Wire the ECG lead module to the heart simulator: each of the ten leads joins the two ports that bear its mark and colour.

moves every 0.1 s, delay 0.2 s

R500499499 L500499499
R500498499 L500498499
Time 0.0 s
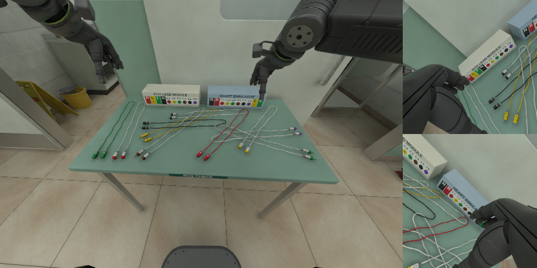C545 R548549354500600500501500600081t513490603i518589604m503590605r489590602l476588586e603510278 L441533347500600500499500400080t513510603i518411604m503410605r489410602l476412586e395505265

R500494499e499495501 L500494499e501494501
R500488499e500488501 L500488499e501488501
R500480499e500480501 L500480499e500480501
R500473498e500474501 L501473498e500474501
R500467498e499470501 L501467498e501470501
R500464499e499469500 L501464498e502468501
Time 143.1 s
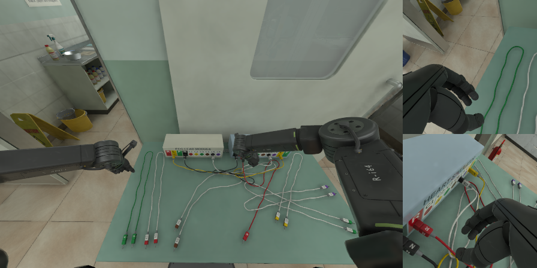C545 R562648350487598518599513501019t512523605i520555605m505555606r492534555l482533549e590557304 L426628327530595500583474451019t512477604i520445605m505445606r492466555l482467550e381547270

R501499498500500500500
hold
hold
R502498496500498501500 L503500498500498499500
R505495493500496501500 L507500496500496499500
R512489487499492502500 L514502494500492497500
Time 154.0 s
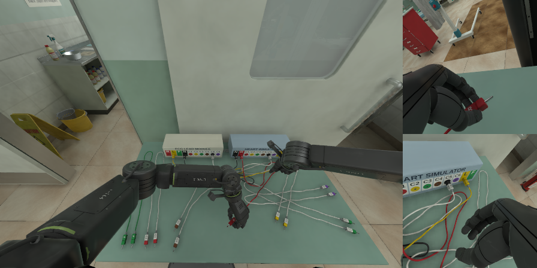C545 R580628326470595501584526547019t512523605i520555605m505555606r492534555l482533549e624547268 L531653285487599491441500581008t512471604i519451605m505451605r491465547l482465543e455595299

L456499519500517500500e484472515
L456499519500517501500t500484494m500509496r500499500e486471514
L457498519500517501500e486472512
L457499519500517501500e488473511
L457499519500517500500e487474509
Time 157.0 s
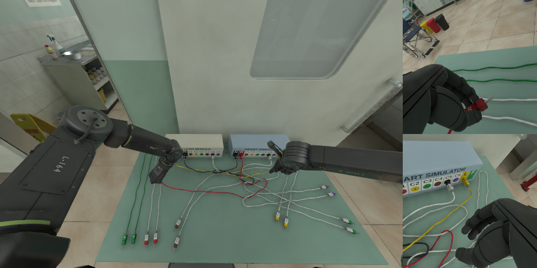C545 R580628325470595501584526547019t512523605i520555605m505555606r492534555l482533549e624547268 L450652330492599514574496568008t511471604i519451605m505451605r491464547l482465542e430554311

L502499516502526497500
L501499515502526497500
L501499515502526497500
L501499516502526497500
L501500516502526497500
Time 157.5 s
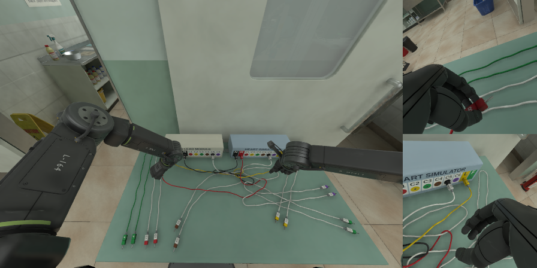C545 R580628325470595501584526547019t512523605i520555605m505555606r492534555l482533549e624547268 L451652337502598518593492535008t512472604i520451605m505451605r491464547l482465542e432552311

L501502516501524497500e494499499
Re499501502 L501506517501522497500e491508498
L501511519501518497500e490518497
L501515519501514498500e492525497
L500517517e495526497
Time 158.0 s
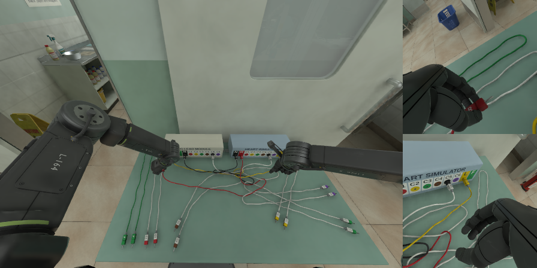C545 R580628326470595501584526547019t512523605i520555605m505555606r492534555l482533549e624547268 L452653343511598517599488507008t512472604i520451605m505451605r491464547l482465542e430551311

L499516513
L499512508
hold
hold
L499500500
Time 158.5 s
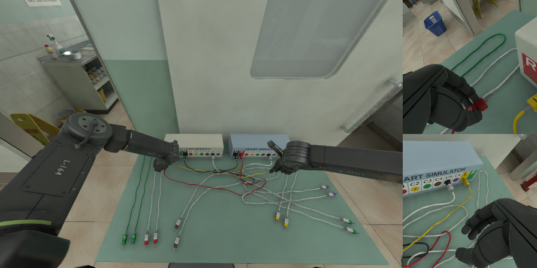C545 R580628325470595501584526547019t512523605i520555605m505555606r492534555l482533549e624547267 L453659349514598516599487497008t512472604i520451605m505451605r491464547l482465542e429559310

hold
L499500499500501500500
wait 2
L499500504
L500500511
L500501522500501500500e505513499
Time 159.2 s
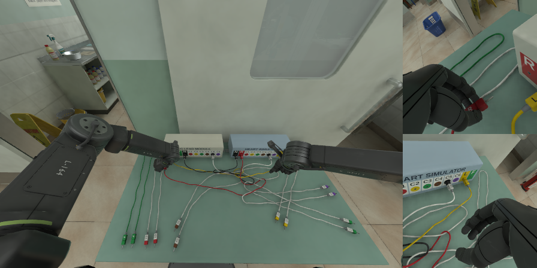C545 R580628325470595501584526547019t512523605i520555605m505555606r492534555l482533549e624547267 L453659349514598516599487496008t512472604i520451605m505451605r491464547l482465542e429560310

L500503530e507519498
L499503532501501500500e510519499
L499503530501501500500
L499501525
L499500519t500484494m500508496
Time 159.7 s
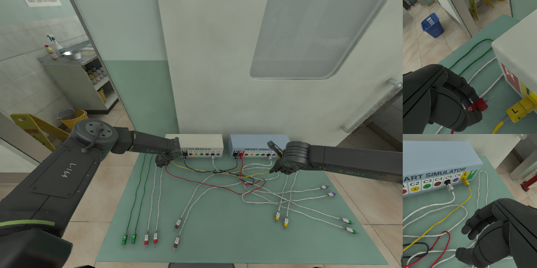C545 R580628325470595501584526547019t512523605i520555605m505555606r492534555l482533549e624547267 L453660357514598516599487495008t512472604i520451605m505451605r491464547l482465542e431564310

L499499513
L499499508
L499499504
hold
hold
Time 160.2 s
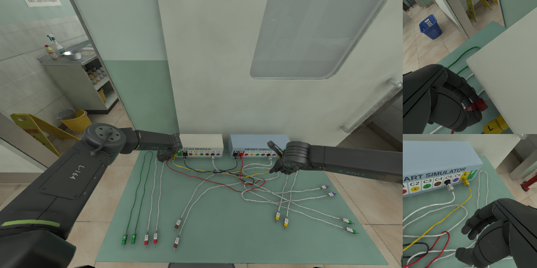C545 R580628325470595501584526547019t512523605i520555605m505555606r492534555l482533549e624547267 L453661365514598516599487495008t512472604i520451605m505451605r491464547l482465542e435567310

hold
L500499501500499500500t502479492i499510496m499511495
L500499502500497500500t504466481i497518492m499518490l500500501
L500499503499495500500t507457470i496523487m499523485
L501499504499494499500m499523485
L502499505499494499500i495523487
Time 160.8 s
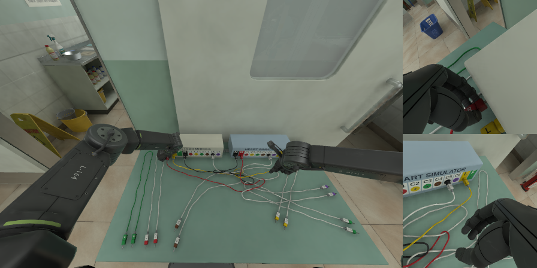C545 R580628326470595501584526547019t512523605i520555605m505555606r492534555l482533549e624547268 L453661366513598516599487497007t511471604i520451605m504451605r491464547l482465543e436568310

L502499506499494500500t509458470m499524484
L501499506500495500500i496524487l500500499
L501499507500496500500
L501499508
L501499509
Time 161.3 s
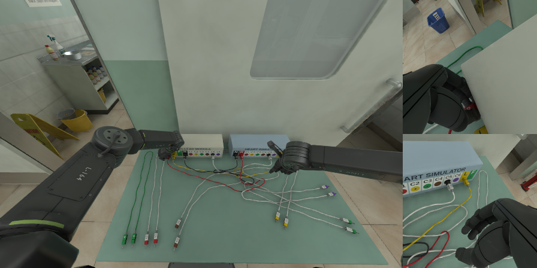C545 R580628326470595501584526547019t512523605i520555605m505555606r492534555l482533549e624547268 L453661368512598516599487505006t510470603i520452605m505451605r491464547l481465543e439570310

hold
L501499505
hold
hold
hold
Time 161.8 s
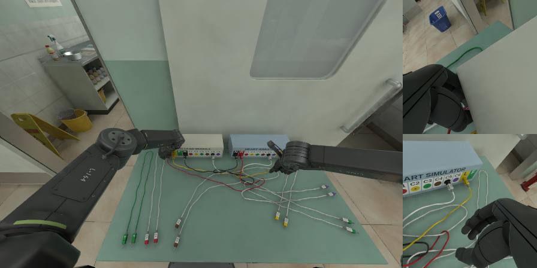C545 R581628326470595501584526547019t512523605i520555605m505555606r492534555l482533549e624547269 L454661370512598515599487506006t509470603i519452605m505451605r491464547l481465542e441572311

L501499502t509466481i497519491m499520489
L500499500t503487496i499507498m500507497
L500499499501502500500t500501500i500499500m500499500
L500500498501504500500i499499500
L500500497501505500500t500502500i500498500m500499500
L499499496501506500500t500502499i500499499m500499499
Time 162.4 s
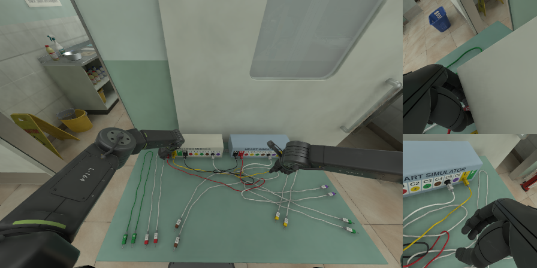C545 R580628326470595501584526547019t512523605i520555605m505555606r492534555l482533549e624547268 L453661369512598516599487506009t509471604i519450605m505449606r491464547l481465542e441571310

R499499498 L498496496501505500500t501506500i500496499m500496499r500501501l500500501
L498491494501505500500t502505500i500495499m500496499l500501503
L497482488501504500500t503503501i500495500m500497500r500501503l501501505
L497473480501504500500i500499501m500500501r500502506l501501503
L498463468t502500501r500501505
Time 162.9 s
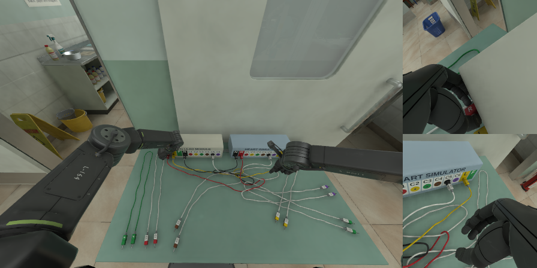C545 R580628325470595501584526547019t512523605i520555605m505555606r492534555l482533549e624547267 L453659368513598516599487498019t510476603i519445604m505445605r491465548l481466544e437569310

L499457458500503499500m500501500r500500503l501501502
L499454452r500500502
L500456451i501501500r500500502l501501502
L500464460500500500500e481466493
L500474470l500500501e492473496
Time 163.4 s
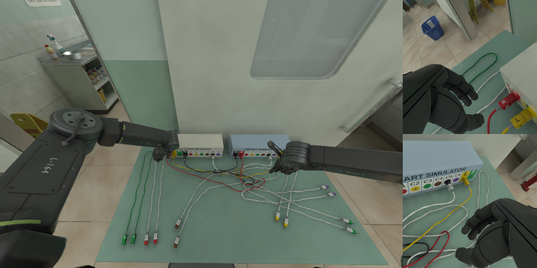C545 R580628325470595501584526547019t512523605i520555605m505555606r492534555l482533549e624547267 L453645355514598517599486494019t512477604i519444605m505445605r492466554l482467548e425555309

L500485482
Ll500500501
hold
hold
L499499499
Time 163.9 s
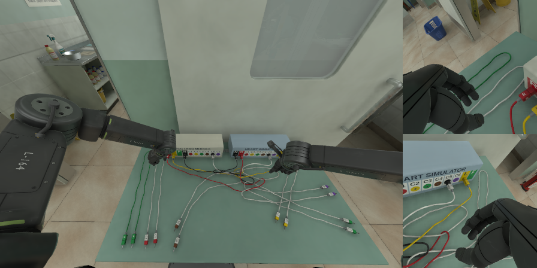C545 R580628326470595501584526547019t512523605i520555605m505555606r492534555l482533549e624547268 L453637346514597517599487494019t512477604i520445605m505445605r492466555l482468549e420545307

hold
B500500501
B500500509
B500500525
B500501543
R498499499500500500500 B500501557
B501501566
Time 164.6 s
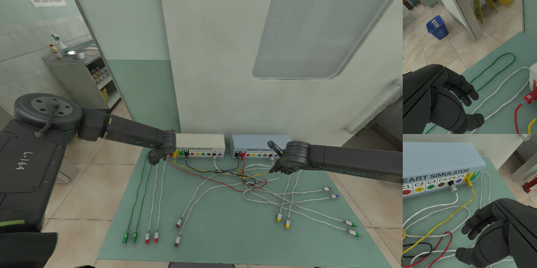C545 R580628326470595501584526547019t512523605i520555605m505555606r492534555l482533549e623547268 L453637346514598517599487494019t512477604i520445605m505445605r492466555l482468550e420544307

B501501570
R500499499 B501501567
B500500558
B500500544
B500500527
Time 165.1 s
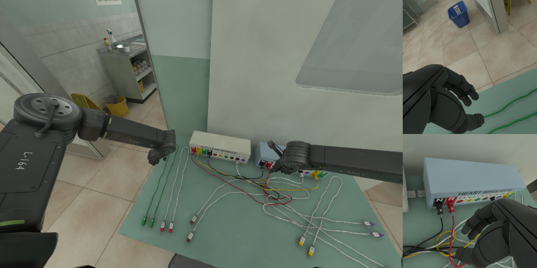C545 R580628325470595501584526547019t512523605i520555605m505555606r492534555l482533549e624547267 L453637346514598517599486494019t512477604i520445605m505445605r492466555l482468550e420544307

hold
hold
hold
hold
hold
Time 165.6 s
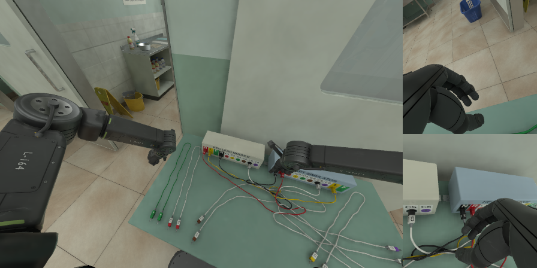C545 R581628326470595501584526547019t512523605i520555605m505555606r492534555l482533549e624547267 L453637346514598517599486494019t512477604i520445605m505445605r492466555l482468550e420544307

hold
R496500498500498500500 L496498497500502499500
R493500497500496500500 L492497494500504499500
R486502495501492499500 L483494488499508498500
R479503494501487499500 L474492483499512497500
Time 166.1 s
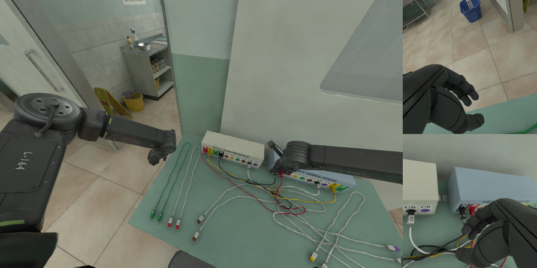C545 R580628326470595501584526548019t512523605i520555605m505555606r492534555l482533549e624547267 L453637346514598517599486494019t512477604i520445605m505445605r492466555l482468550e420544307

R471505492502482498500e494507512 L465489478499516496500
R465505490502479498500e493507514 L459488473498519495500
R461506489502477498500e491508516 L455486470498521494500e438493451
R459507488502475498500e489506519 L455486469497522494500e433503440
R459507488502475499500e487505520 L458487470497521495500e435513434
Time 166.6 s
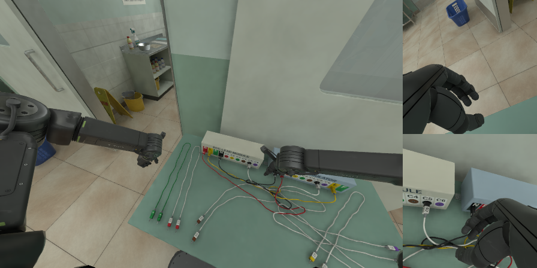C545 R573630323472596497575524562019t512523605i520555605m505555606r492534555l482533549e623549270 L443634340520597513596483479019t512477604i520445605m505445605r492466555l482468550e407540300

R459507488502475499500e487504523 L463488474498519496500e447521436
R459507488502475499500e486506522 L471491480498515497500e461518447
R459508488502474499500e486512520 L480494486499510498500e475514462
R459508488503474499500e486513519 L489496492e487508478
R460508488503474499500
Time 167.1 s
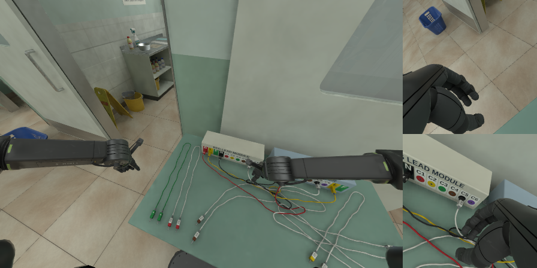C545 R556633319477597490549520585019t512523605i520555605m505555606r492534555l482533549e617551280 L428629329529596502585475454019t512477604i520445605m505445605r492466555l482468550e383545274

R460508488503474500500 L498499498500501500500
R460507488503475500500
R460507488503475500500 L500499499
R460507488503475500500e482515517
R461508488502475500500e482516516
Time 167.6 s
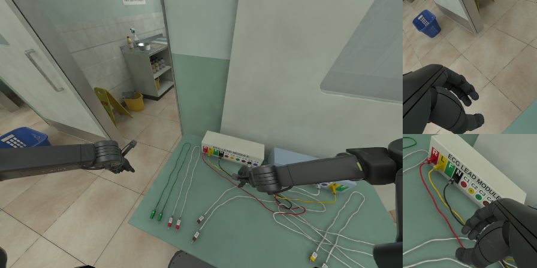C545 R542636315482597487520517597019t512523605i520555605m505555606r492534555l482533549e612555286 L426628327530595501583474451019t512477604i520445605m505445605r492466555l482468550e381546271

R461507488502475501500e480514516
R461507488503475501500
R460507488503475501500
R460507488503475501500
R460508488503475501500e477515514
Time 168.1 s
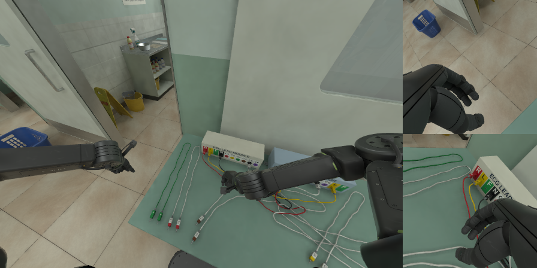C545 R527639311487598485487514598019t512523605i520555605m505555606r492534555l482533549e604560293 L426628327530595501583474451019t512477604i520445605m505445605r492466555l482468550e381546271

R461507488502475502500e477515512
R461507488502475502500e475514512
R461507488502475502500e472507515
R461507488503475502500e471510513
R461507487502475502500e473512511
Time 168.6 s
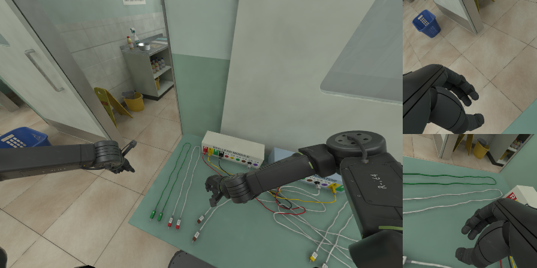C545 R511642307491598484455510589019t512523605i520555605m505555606r492534555l482533549e595564300 L426628327530595501583474451019t512477604i520445605m505445605r492466555l482468550e381546271

R461507487502475503500e470509511
R460507488502474503500e467505512
R460508488502474503500e466506511
R460508488502474503500e466508509
R460507487502475503500
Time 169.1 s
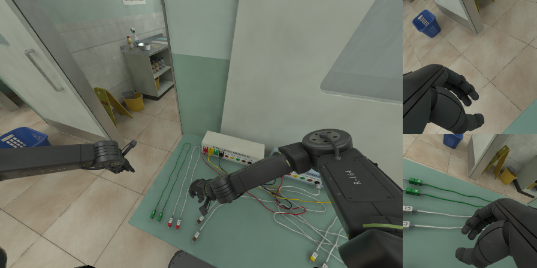C545 R496645303494599484428506569019t512523605i520555605m505555606r492534555l482533549e583568305 L426628327530595501583474451019t512477604i520445605m505445605r492466555l482468550e381546271

R461507487501475503500e462501509
R462507488501475503500e461501508
R464510488501477503500e464508504
R468514488501480503500e468512501
R475518487501485503500e475519497
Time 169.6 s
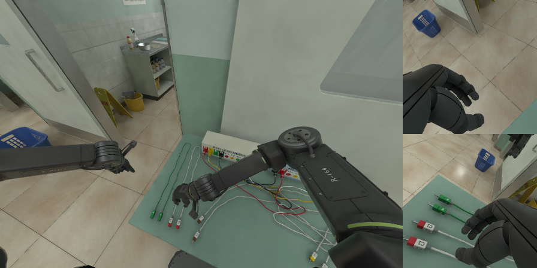C545 R481648298496599484409503541019t512523605i520555605m505555606r492534555l482533549e569569309 L426628327530595501583474451019t512477604i520445605m505445605r492466555l482468550e381546271

R482521488501489502500e482524494
R490519490
R495516492
hold
hold
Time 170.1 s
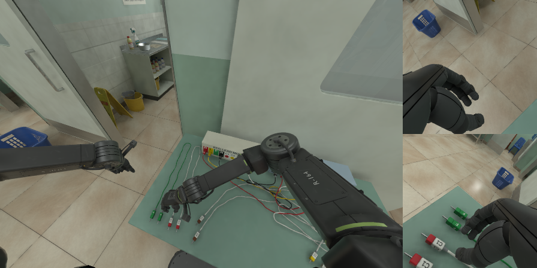C545 R471655294497599485402500521019t512523605i520555605m505555606r492534555l482533549e560576308 L426628327530595501583474451019t512477604i520445605m505445605r492466555l482468550e381546271

hold
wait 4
R502499499 L502499499
hold
hold
hold
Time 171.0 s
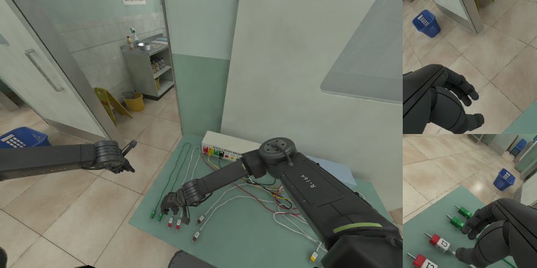C545 R470657293497599485402500520019t512523605i520555605m505555606r492534555l482533549e560579307 L426628327530595501583474451019t512477604i520445605m505445605r492466555l482468550e381546271

hold
R500503496
R500506492e502514494
R499513485500501500500e504526488
R499519482e504532485
R499523483
R499523488
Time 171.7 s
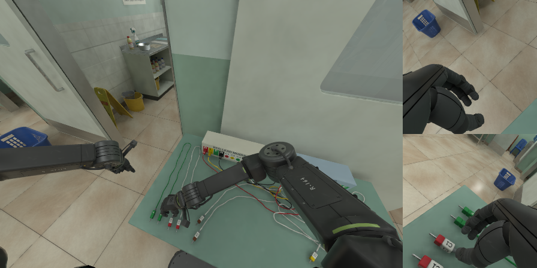C545 R470660291497599485402500521019t512523605i520555605m505555606r492534555l482533549e560582305 L426628327530595501583474451019t512477604i520445605m505445605r492466555l482468550e382546271

R500518493
R500513496
hold
hold
hold
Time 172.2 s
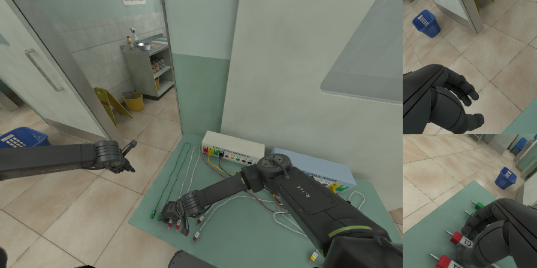C545 R469667287497599485402500521019t512523605i520555605m505555606r492534555l482533549e560590301 L426628327530595501583474451019t512477604i520445605m505445605r492466555l482468550e381546271

hold
Rt500505500i500495500m500494500l501499501
hold
Rt500505500i500495500m500494500
Rt500505500i500495500m500494500
Rt500501500i500494500m500499500
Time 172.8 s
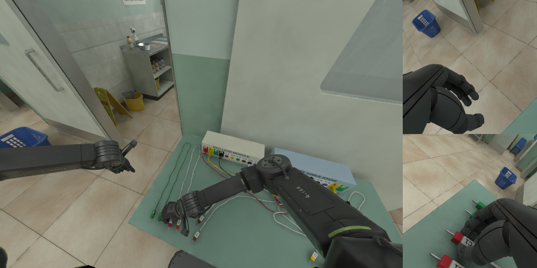C545 R469667287497599485402500521012t512527605i520551605m506551606r492534555l482533550e560591301 L426628327530595501583474451019t512477604i520445605m505445605r492466555l482468550e382546271

Rt501505498i500498499m500497498
Rt501513496i499496498m499495497r500500498l500500498
Rt502520493i498494497m499492496
Rt502519493i498492497m499492496r500500497l501500498
Rt502519493i499491497m499491496l501500498
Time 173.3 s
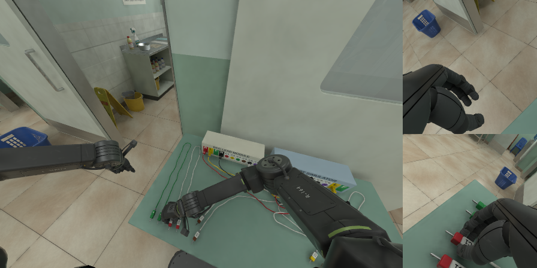C545 R469667287497599485402500521009t512528605i520549605m505549605r492534555l482533549e560591301 L426628327530595501583474451019t512477604i520445605m505445605r492466555l482468550e381546271

Rr500500498
Rr500500498l500500498
R501498499r500500498l500500498
R501494499
R502486500t502518493r500500498l500500498
R502476502500501500500
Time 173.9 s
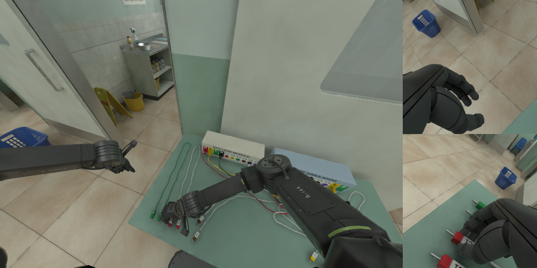C545 R469667287497599485402500521008t512529604i520549606m504549605r492533551l483533546e560591301 L426628327530595501583474451019t512477604i520445605m505445605r492466555l482468550e381546271

R506468505499503500500
R511463507499506499500i498491496r500501498l500501499
R519467508497510498500
R527475508496515498500
R534485508495520497500
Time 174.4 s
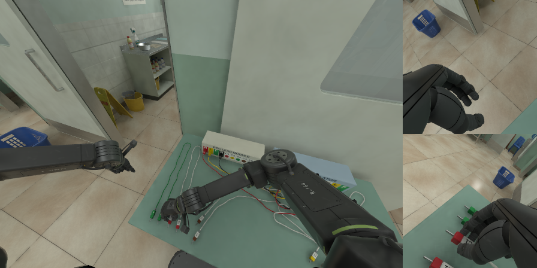C545 R471659288496599484403500524008t512529604i520549605m504549605r492533549l482533544e563586303 L426628327530595501583474451019t512477604i520445605m505445605r492466555l482468550e382546271

R539492508494523497500
R541496507494524496500
R541499506494525496500
R540499506494525496500
R540500506494525496500
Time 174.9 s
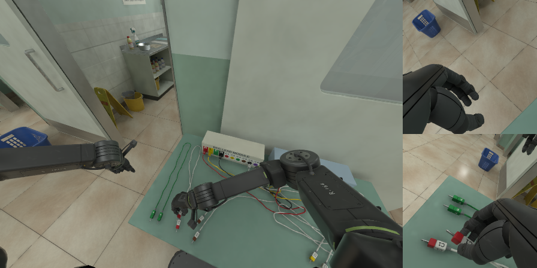C545 R483652292495598479412506547008t512529604i520549605m504549605r492534548l482534544e577585300 L426628327530595501583474451019t512477604i520445605m505445605r492466555l482468550e381546271

R541499506494525497500
R541500506494526497500
R541500506494526497500
R540500506495525496500
R540500506495525496500
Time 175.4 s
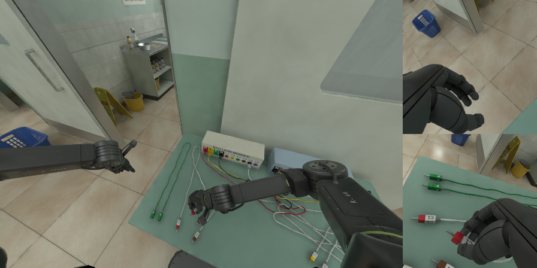C545 R498652294492596473433515572008t512529604i520549605m504549605r492534548l482534544e591587293 L426628327530595501583474451019t512477604i520445605m505445605r492466555l482468550e381546271

R539499506495525497500
R539500505495526497500
R540499506495526497500
R540500505495526497500
R540499506496526497500
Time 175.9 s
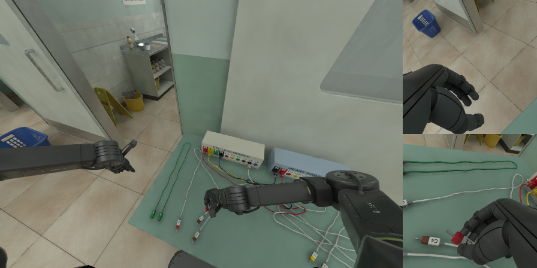C545 R512652297486594470461523589008t512529604i520549605m504549605r492534548l482534544e602587285 L426628327530595501583474451019t512477604i520445605m505445605r492466555l482468550e381546271

R539500505496526498500
R539500505496526498500
R538500505496526498500
R539499505496526498500
R538499505497526498500
